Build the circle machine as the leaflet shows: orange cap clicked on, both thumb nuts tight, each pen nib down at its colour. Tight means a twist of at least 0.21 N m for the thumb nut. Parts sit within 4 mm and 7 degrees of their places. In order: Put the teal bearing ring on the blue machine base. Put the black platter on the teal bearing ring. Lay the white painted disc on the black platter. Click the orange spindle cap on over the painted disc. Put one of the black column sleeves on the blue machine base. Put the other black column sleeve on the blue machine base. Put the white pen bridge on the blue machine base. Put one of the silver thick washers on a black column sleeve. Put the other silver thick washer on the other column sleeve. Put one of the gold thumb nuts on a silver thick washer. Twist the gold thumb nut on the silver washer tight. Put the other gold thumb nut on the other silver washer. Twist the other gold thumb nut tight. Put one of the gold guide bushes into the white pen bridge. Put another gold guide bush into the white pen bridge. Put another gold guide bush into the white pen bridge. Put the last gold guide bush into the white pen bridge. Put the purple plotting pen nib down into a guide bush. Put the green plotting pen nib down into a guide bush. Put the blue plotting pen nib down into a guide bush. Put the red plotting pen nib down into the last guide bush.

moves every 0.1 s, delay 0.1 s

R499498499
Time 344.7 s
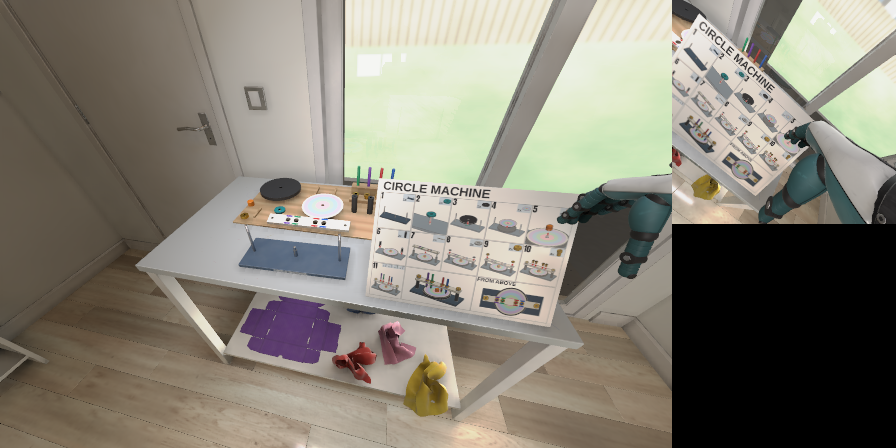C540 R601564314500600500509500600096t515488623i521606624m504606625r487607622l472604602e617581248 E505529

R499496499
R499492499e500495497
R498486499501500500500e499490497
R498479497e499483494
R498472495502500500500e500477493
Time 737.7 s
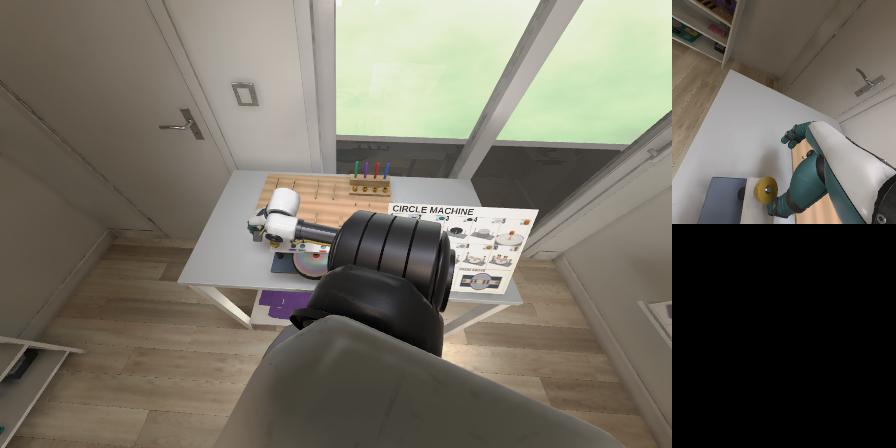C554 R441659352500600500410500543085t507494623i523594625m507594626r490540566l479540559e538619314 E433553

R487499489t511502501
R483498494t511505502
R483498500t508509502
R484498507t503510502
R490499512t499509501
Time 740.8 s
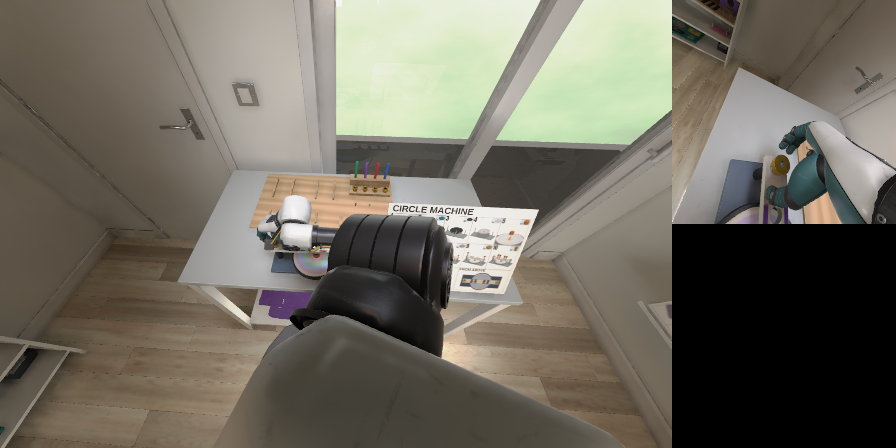C554 R450659348500600499410500543048t515514625i523578626m507578626r490540566l479540559e549612317 E433553

Rt500503500i500498500
Rm500497499
Rt501509498i500495499m500494498r500500498l500500499
Rt501513500i498496501m497496501
Rt500512500i499494500m498493499
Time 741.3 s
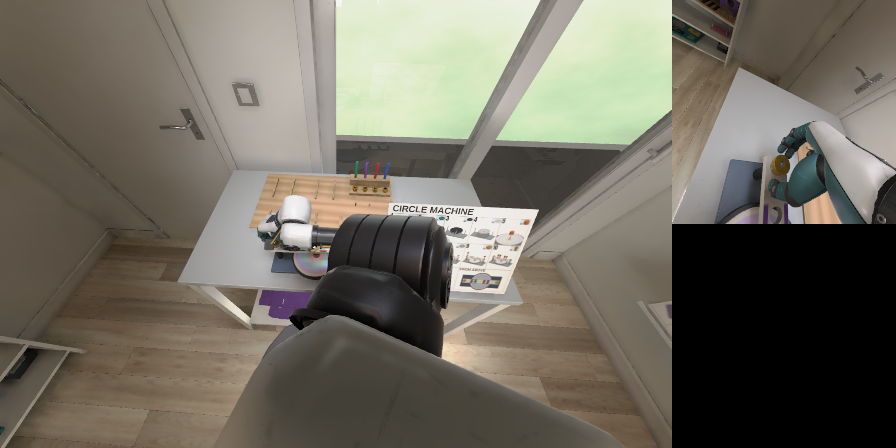C554 R450659348500600499410500543032t516524624i523572625m506571625r490540564l479540558e549612317 E433553

Rt500510500i499494500m498493499
Rt501512499i500492499m499492498
Rt501515497i500491498m499493498
Rt501517496i500491498m500492497
Rt500517496m500491497
Rt499518496
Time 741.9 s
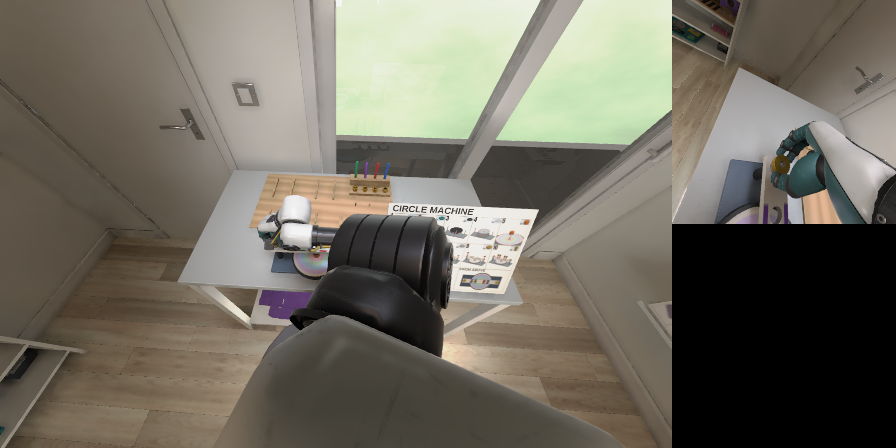C554 R450659348500600499410500543021t515531626i523568626m502566625r490540564l478539558e549612317 E433553

hold
Rm501492497
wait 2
Rt502517495i500493498m503497499r500500501
Rt503529489i499487496m503491497r500501499l500500498
Rt504539482i498482494m502486494r500500497
Rm501484493l501501498
Rt504537483r500500497l501501498
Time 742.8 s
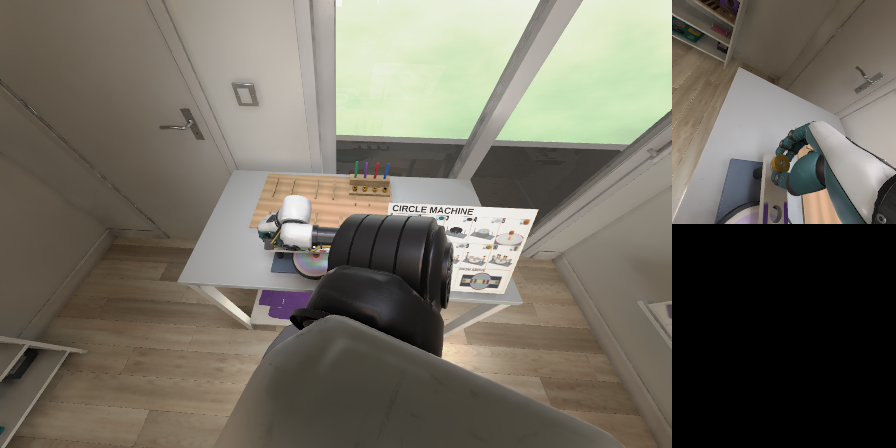C554 R450659348500600499410500543020t515533626i525567626m506567625r490540562l479540556e549612317 E433553

Rr500500497l501501498
Rl500500498
Rr500501497l500500498
hold
Rr500501498l500501498
hold
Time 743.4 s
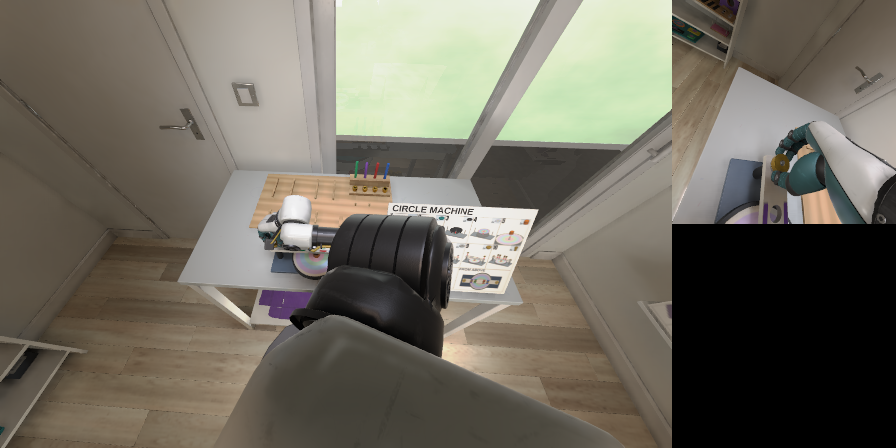C554 R450659348500600500410500544020t516532626i525567626m506567625r490541557l478541552e549612317 E433553

R498499499500501500500
R499499498500505500500r500501499l500501499
R500499497500510500500
R500499497500513500500
R500499497500513500500t506536484m499482493r499501499
R500499497500513500500
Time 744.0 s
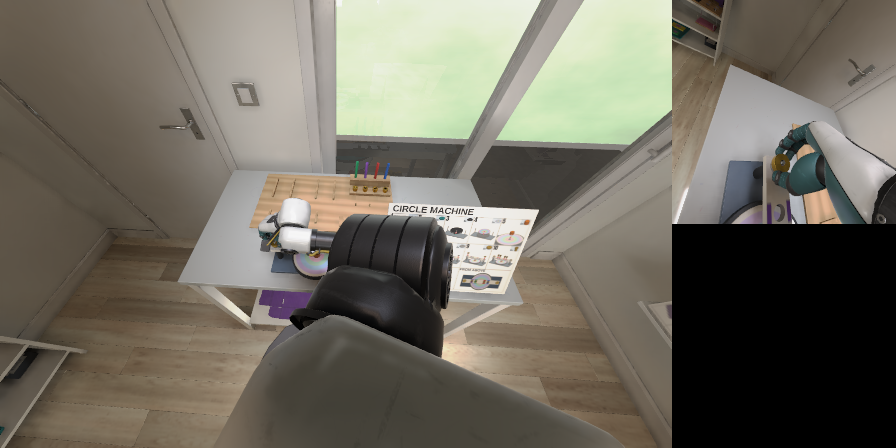C554 R450659348500600499417500556020t514533625i525568626m506569625r490542556l478542551e548617311 E433553

R500499498500513500500
R499499498500513499500
R499499498500513499500
R499499498500513500500
R499499498501514500500
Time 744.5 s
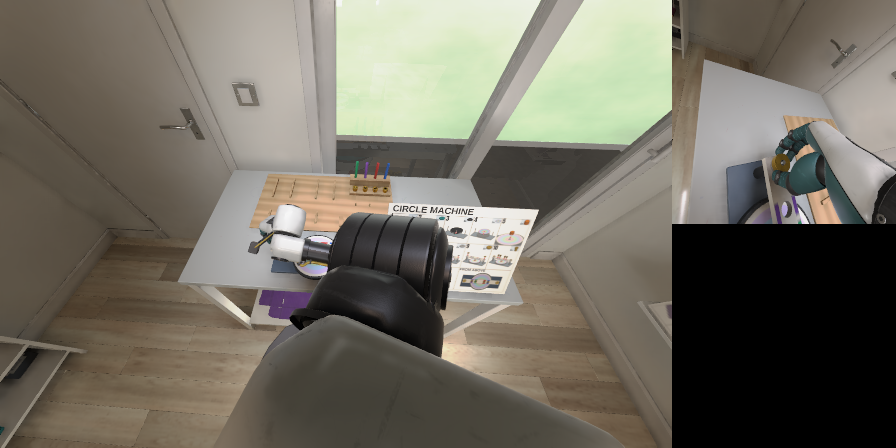C554 R450659348500600499431500573020t515534625i525568626m505568625r489543556l478542551e542624302 E433553

R500499498501514500500t507535484
R499499498500513499500
R499499498500513499500
R499499498500513500500
R499499498500513500500
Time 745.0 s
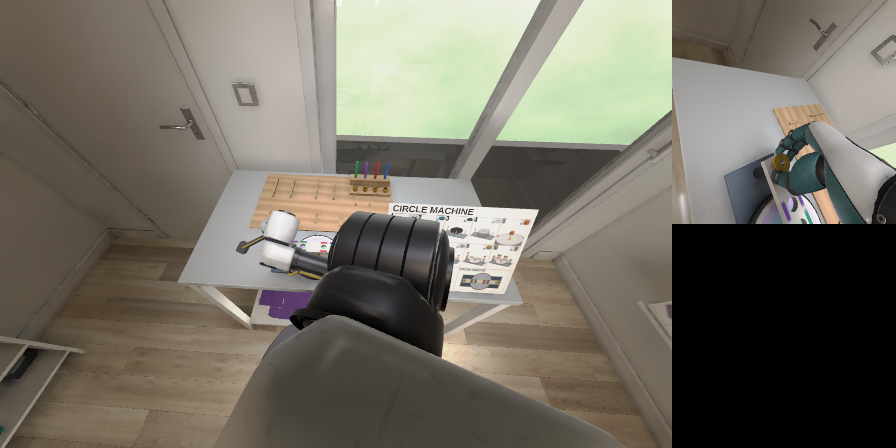C554 R450659347500600500447500585019t516534625i525568626m505568625r489543556l478542551e534629294 E433553

R499499498500513500500
R499499498500514500500
R499499498500514500500
R499499498500513499500
R499499498500512499500
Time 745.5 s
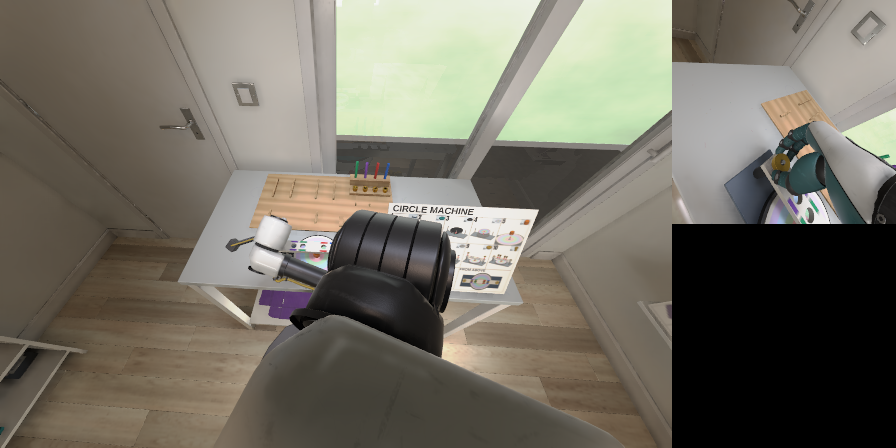C554 R450659347500600500468500595019t516534625i525568626m505568625r489543556l478542551e526632288 E433553

R499499498500510500500
R499499499500507500500
R500499499500506500500
R500499499500505500500
R499499499500505500500
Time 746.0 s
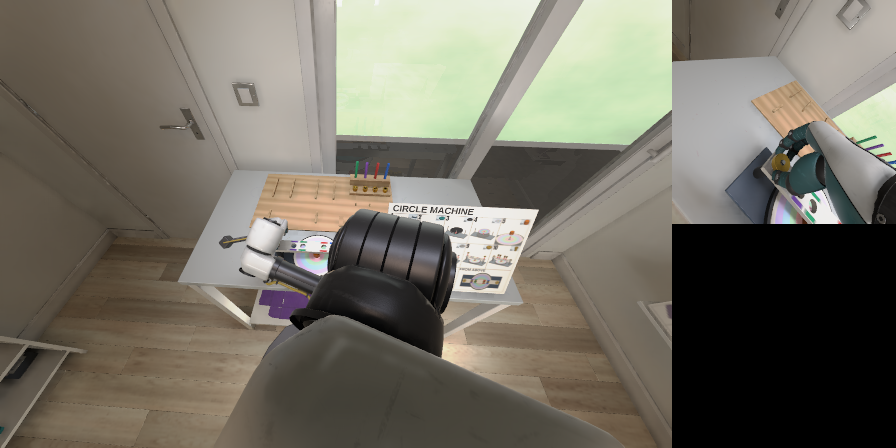C554 R450659347500600500480500598019t515534625i525568626m505568625r489543556l478542551e522633286 E433553

R499499499500505500500
R499499499500508500500t508535484i496481494m501482492
R499499499500510500500
R499499498500510499500
R499499498500507500500
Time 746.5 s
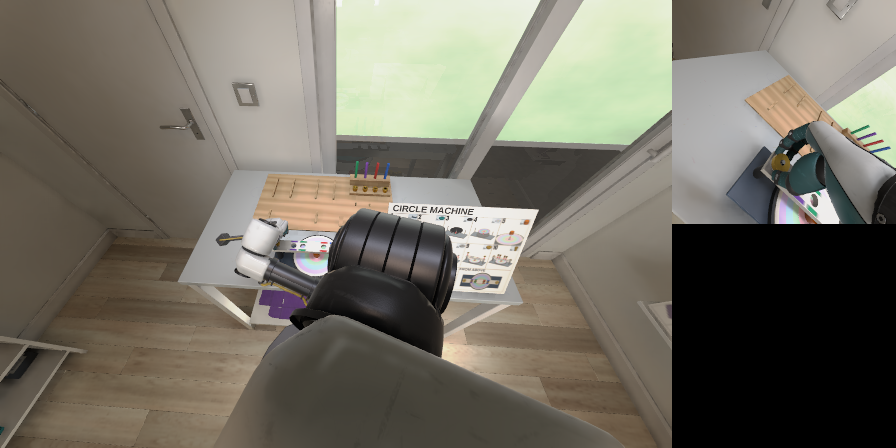C554 R450659347500600500491500600020t516533625i525568626m506568625r489543556l478542551e518634284 E433553

R499499499500505500500
R499499499500505500500
R499499499500505500500
R499499499500505500500
R499499499500505500500
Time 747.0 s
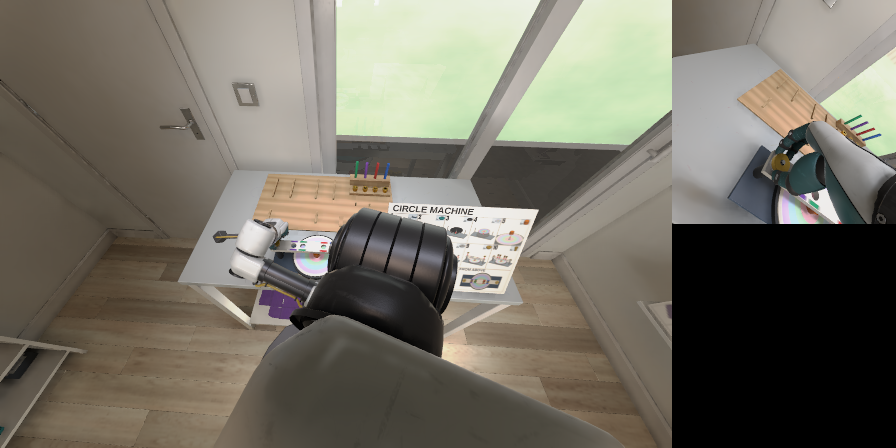C554 R450659348500600500500500600020t516533625i525568626m506569625r489543556l478542551e516634283 E433553

R499499499500505500500t509535484m499481492
R499499499500505500500
R499499499500505499500
R499499499500505499500
R499499499500505500500
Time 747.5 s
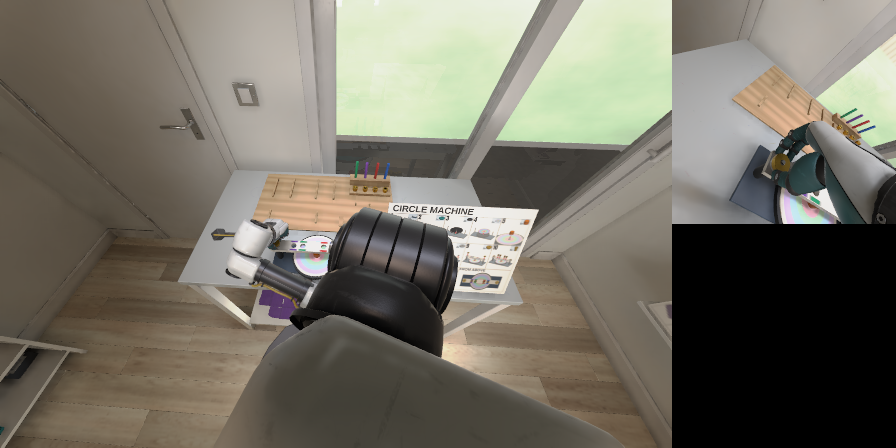C554 R449659347500600500508500600019t516533625i525568626m504568625r489543556l478542551e513634283 E433553

R500499499500504500500
R500499499500505500500
R499499499500505500500
R500499499500500500500
hold
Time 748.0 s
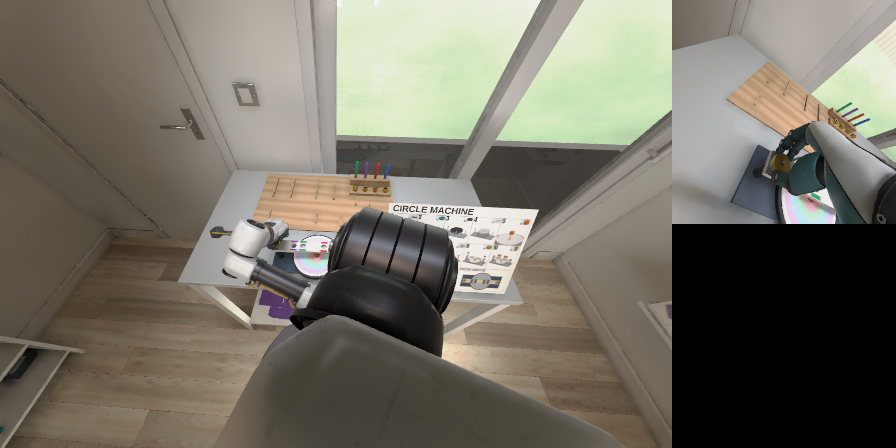C554 R449659348500600499513501599019t516533625i525568626m504568625r489543556l478542551e512634283 E433553

R500499499500498500500
hold
hold
R499498499501506500500
R499498499501510499500
